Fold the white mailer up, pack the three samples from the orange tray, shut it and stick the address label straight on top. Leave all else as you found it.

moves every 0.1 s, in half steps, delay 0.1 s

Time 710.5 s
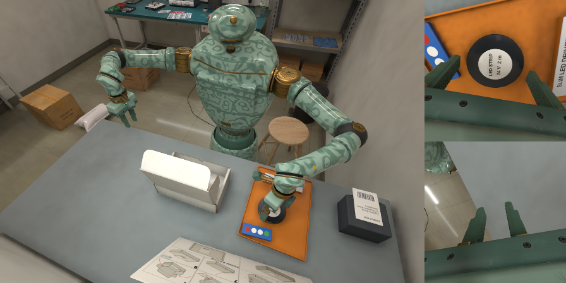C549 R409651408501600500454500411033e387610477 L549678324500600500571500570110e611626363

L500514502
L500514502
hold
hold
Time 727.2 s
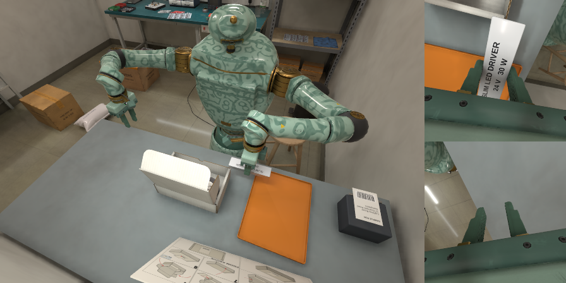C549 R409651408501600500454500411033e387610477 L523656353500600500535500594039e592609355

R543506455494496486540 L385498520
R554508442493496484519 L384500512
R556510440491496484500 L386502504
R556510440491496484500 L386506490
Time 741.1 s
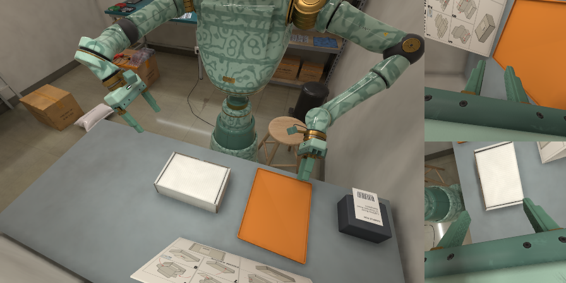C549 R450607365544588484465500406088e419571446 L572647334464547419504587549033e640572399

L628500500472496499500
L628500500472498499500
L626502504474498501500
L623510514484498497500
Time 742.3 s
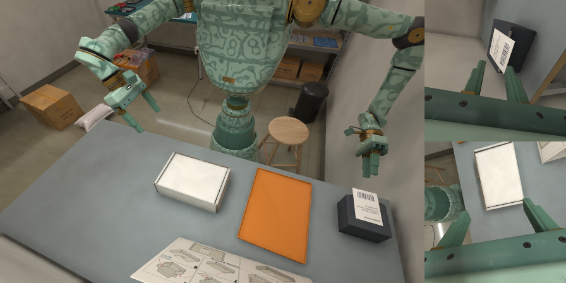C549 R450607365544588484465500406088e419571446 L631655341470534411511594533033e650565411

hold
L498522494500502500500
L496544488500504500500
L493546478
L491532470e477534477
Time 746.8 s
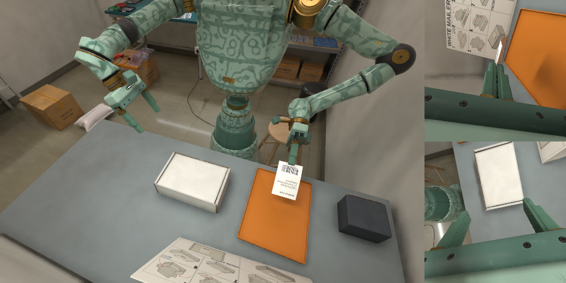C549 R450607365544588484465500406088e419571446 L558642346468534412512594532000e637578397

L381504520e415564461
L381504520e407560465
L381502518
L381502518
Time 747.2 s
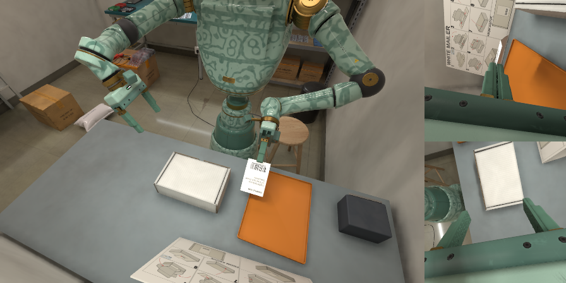C549 R450607365544588484465500406088e419571446 L533643350468534412512594532000e619592389

L381502520
L381504520500502500500e392542496
L381504520e390532500
L383502518e388528506
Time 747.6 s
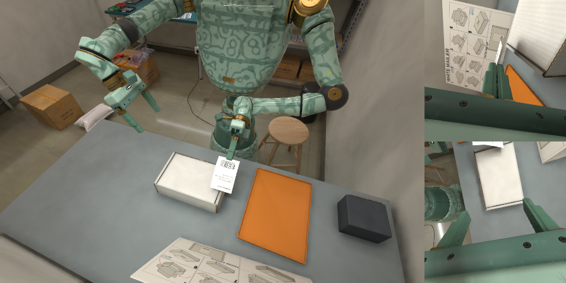C549 R450607365544588484465500406088e419571446 L507643354468534412512594532000e597604387

L381502518e386522514
L381504518e387514520
L389502518e393506524
L432502512
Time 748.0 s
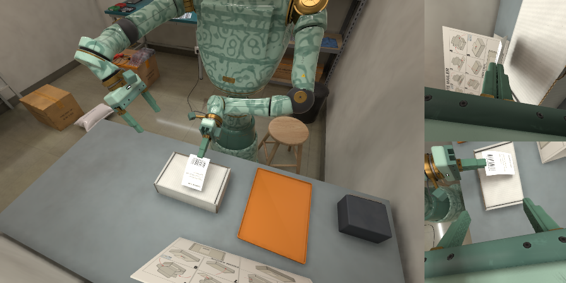C549 R450607365544588484465500406088e419571446 L482644358468534412512594532000e572608390

L476500505
hold
hold
hold
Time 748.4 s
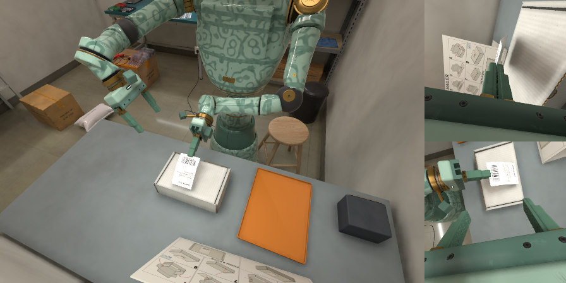C549 R451607365544588484465500406088e419571446 L476644359467534412512594532000e564609392

hold
L498522508
L496546514500498500500
L499550516
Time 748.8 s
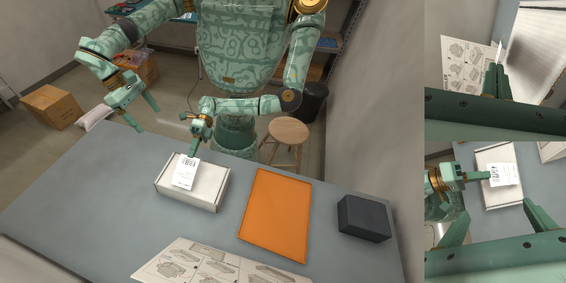C549 R450607365544588484465500406088e419571446 L476648360468534412512594532000e563609393

L502540514
L504534514
L504534512
L504528510
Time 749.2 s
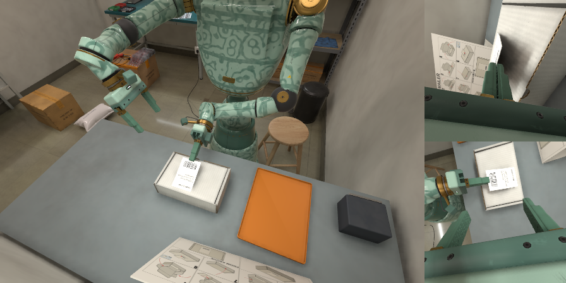C549 R450607365544588484465500406088e419571446 L476657363468534412512594532000e561613398

L502522508e494502504
L502514506
L502506502500500500513
hold
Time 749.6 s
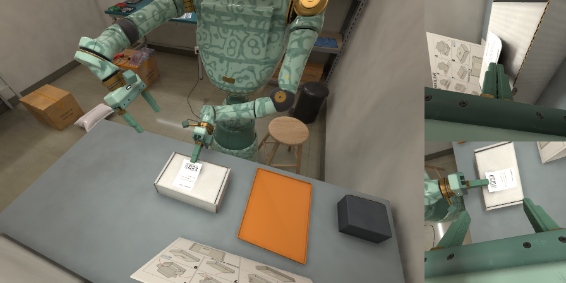C549 R450607365544588484465500406088e419572446 L476660364468534412512594532000e560614398

hold
hold
L500498502
L502494506
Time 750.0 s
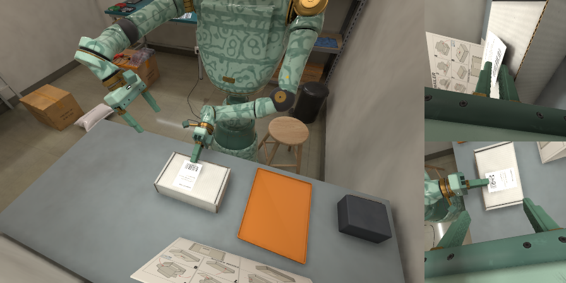C549 R450607365544588484465500406088e419571446 L476661364468534412512594532013e560614399

L504488514
L513488534
L518488547
L513482540
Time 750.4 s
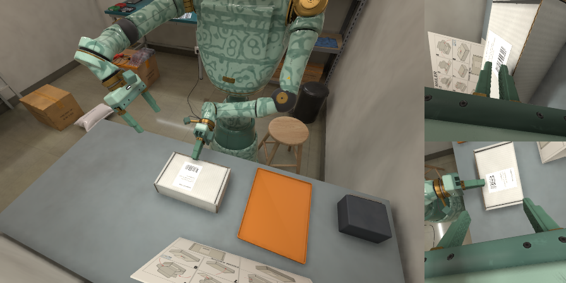C549 R450607365544588484465500406088e419571446 L478659369468535412512594532013e562615399

L505476516502500500500
L491468472520500493500e499474470
L478462435540498487500e488448446
L469478415542500487500
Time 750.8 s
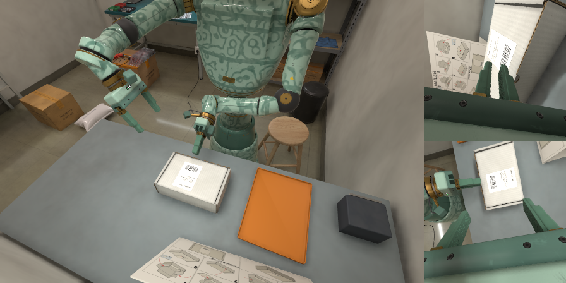C549 R450607365544588484465500406088e419572446 L478653368470544415515590541013e565615398

L465504411536502489500
L467522409532500489500
L469526413528500491487
L480532443518500495500
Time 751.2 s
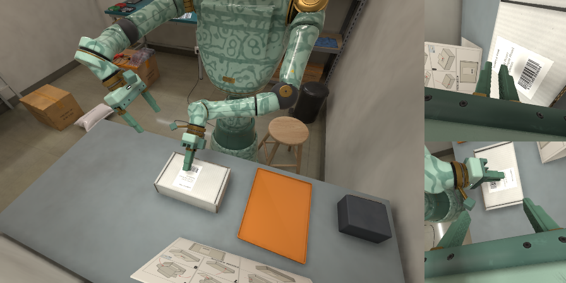C549 R450607365544588484465500406088e419571446 L470656347476568431523573564000e555601389

L491536476
L500534496
L502524500
L502514502
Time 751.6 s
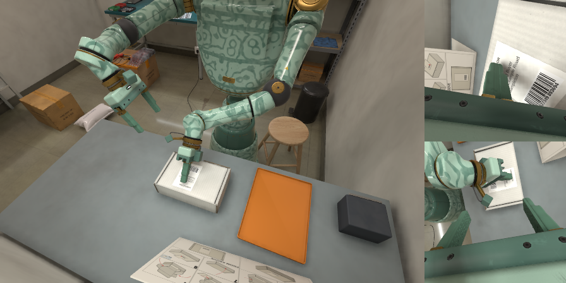C549 R450607365544588484465500406088e419571446 L469662343476571433524571567000e551601391

hold
hold
L500504502
L500508502
hold
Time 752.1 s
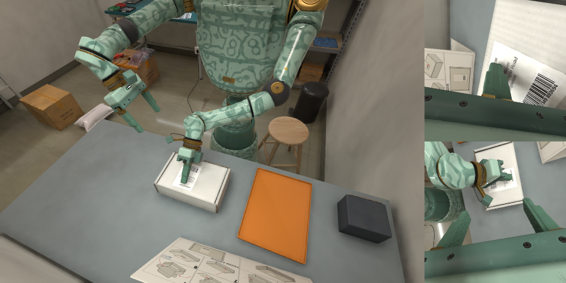C549 R450607365544588484465500406088e419571446 L469663343476570433523571566000e551602391

L502504504
L504490514
L509476526e522498487
L515482540
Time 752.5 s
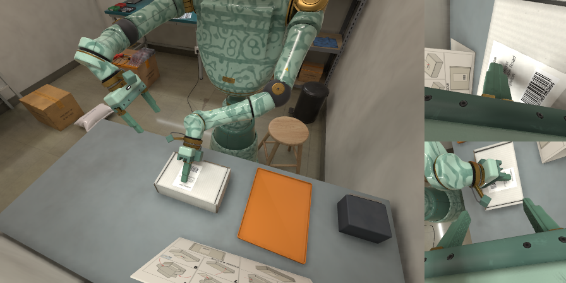C549 R450608365544588484465500406088e419572446 L469662345476570433524571566000e552602391

L519500543
L513520534
L504526514
L500520504
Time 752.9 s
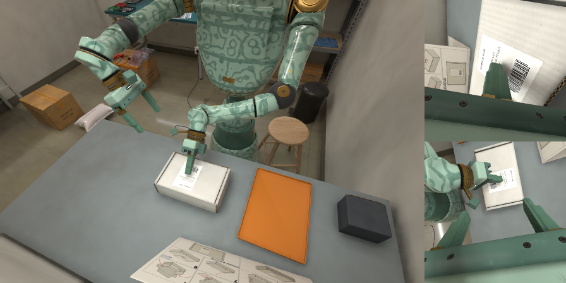C549 R450607365544588484465500406088e419572446 L472663352476570433524571566000e556604391

L502506504
L504490514
L509476526
L513478538
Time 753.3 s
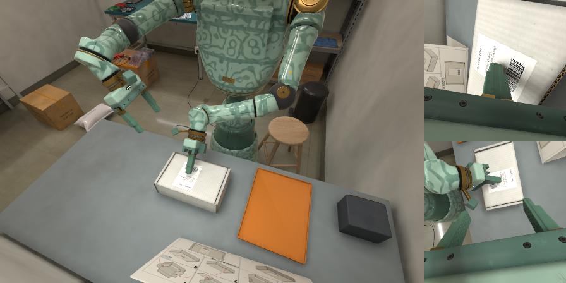C549 R450608365544588484465500406088e419572446 L473662354476570433523571566000e557605391

L518498545
L513518534
L505528516e498506506
L500520504e496498502
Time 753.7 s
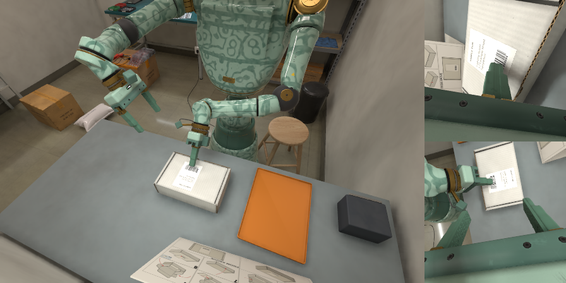C549 R450607365544588484465500406088e419572446 L475664361476570433523571566000e560608393

hold
hold
hold
L502478504
L510448504502500498540
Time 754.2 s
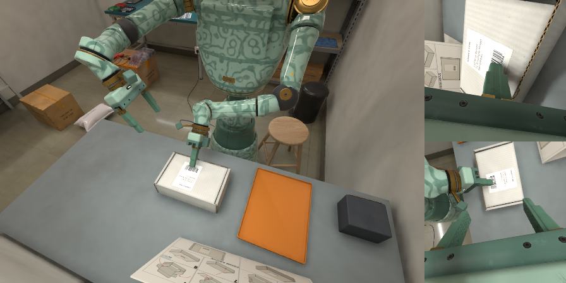C549 R450607365544588484465500406088e419571446 L475664361476570433523572566000e560608393

L544426499502500498540
L586426493504500498540
L612432488506500498540e611480466
L618442484508500498540e613472470
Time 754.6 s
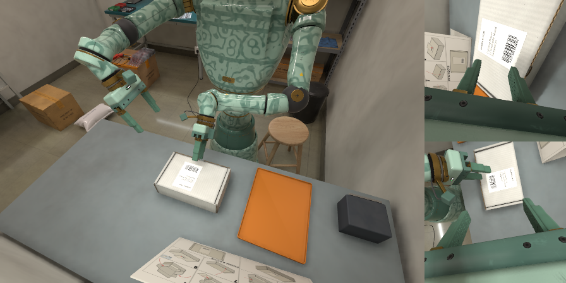C549 R450607365544588484465500406088e419571446 L484651361476572434524570567046e570607389

L621454480510500496535e617464476
L625464476512500494500
L629466474514500494500
L621470478514498496500
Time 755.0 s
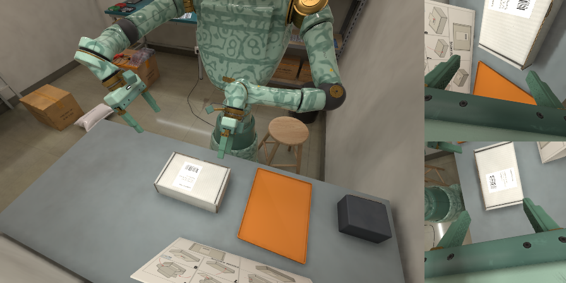C549 R450607365544588484465500406088e419572446 L513640356478577441527563573110e601597383

L576482487
L528492495504500498500
L504498500
hold
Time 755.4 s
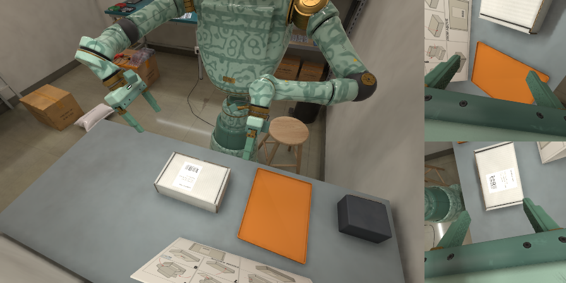C549 R450607365544588484465500406088e419572446 L526637354479581445527559576110e611592384

hold
hold
hold
hold
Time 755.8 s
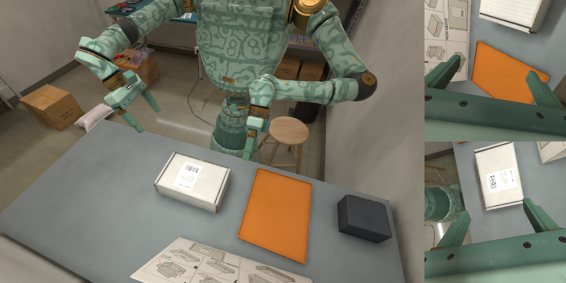C549 R450607365544588484465500406088e419572446 L526637354480581445527559576110e611592384

hold
hold
hold
hold
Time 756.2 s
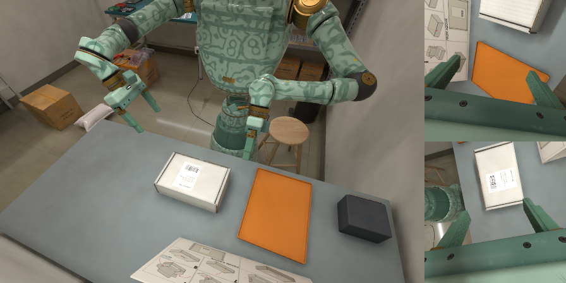C549 R450607365544588484465500406088e419572446 L526637354480581445527559576110e611592384

hold
hold
hold
hold
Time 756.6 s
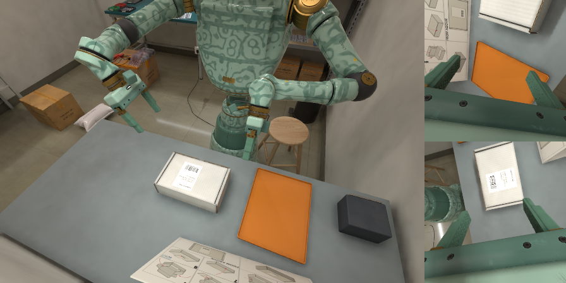C549 R450607365544588484465500406088e419572446 L526637354480581445527559576110e611592384

done
